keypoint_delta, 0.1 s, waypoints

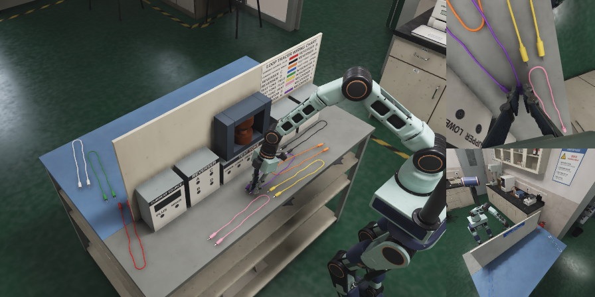R 135 1242 1023, -22 97 -15, 56 0 -83, 11. Base. Camera 2096, 0 70 71, 100 0 0

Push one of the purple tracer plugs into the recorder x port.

R511438518505500490492500508 B501500500
